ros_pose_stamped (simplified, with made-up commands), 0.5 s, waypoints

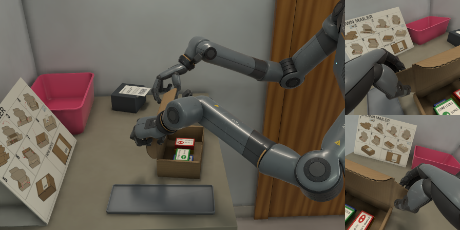R 667 -92 936, 1 44 -90, 99 11 7, 29, tips 16 25 124, 26 71 125, 6 69 125, -13 40 66. L 660 157 932, 6 -44 -89, -100 0 -6, 32, tips 17 -22 124, 26 -71 125, 6 -71 125, -13 -40 67. Base. Camera 393 1103 1577, 18 -85 -50, -98 -19 -3
right_pose: {position: {x: 0.6665, y: -0.0925, z: 0.9362}, orientation: {x: -0.643, y: -0.732, z: -0.173, w: 0.142}}
right_gripper: {position: 0.0286}
right_thumb: {thumb_x: 0.0164, thumb_y: 0.0249, thumb_z: 0.1239}
right_index: {index_x: 0.0257, index_y: 0.0706, index_z: 0.1247}
right_middle: {middle_x: 0.0056, middle_y: 0.0695, middle_z: 0.1250}
right_ring: {ring_x: -0.0131, ring_y: 0.0401, ring_z: 0.0663}
left_pose: {position: {x: 0.6596, y: 0.1574, z: 0.9324}, orientation: {x: 0.684, y: -0.693, z: 0.183, w: 0.139}}
left_gripper: {position: 0.0321}
left_thumb: {thumb_x: 0.0169, thumb_y: -0.0224, thumb_z: 0.1236}
left_index: {index_x: 0.0257, index_y: -0.0711, index_z: 0.1247}
left_middle: {middle_x: 0.0056, middle_y: -0.0710, middle_z: 0.1246}
left_ring: {ring_x: -0.0131, ring_y: -0.0402, ring_z: 0.0671}
base: {forward: 0.0000, left: 0.0000, turn_left: 0.000}

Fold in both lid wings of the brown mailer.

right_pose: {position: {x: 0.6661, y: -0.0922, z: 0.9360}, orientation: {x: -0.644, y: -0.732, z: -0.173, w: 0.142}}
right_gripper: {position: 0.0106}
right_thumb: {thumb_x: 0.0165, thumb_y: 0.0342, thumb_z: 0.1240}
right_index: {index_x: 0.0243, index_y: 0.0613, index_z: 0.1248}
right_middle: {middle_x: 0.0056, middle_y: 0.0583, middle_z: 0.1251}
right_ring: {ring_x: -0.0133, ring_y: 0.0399, ring_z: 0.0658}
left_pose: {position: {x: 0.6596, y: 0.1580, z: 0.9326}, orientation: {x: 0.684, y: -0.693, z: 0.183, w: 0.139}}
left_gripper: {position: 0.0172}
left_thumb: {thumb_x: 0.0169, thumb_y: -0.0295, thumb_z: 0.1236}
left_index: {index_x: 0.0253, index_y: -0.0618, index_z: 0.1247}
left_middle: {middle_x: 0.0056, middle_y: -0.0617, middle_z: 0.1246}
left_ring: {ring_x: -0.0131, ring_y: -0.0406, ring_z: 0.0669}
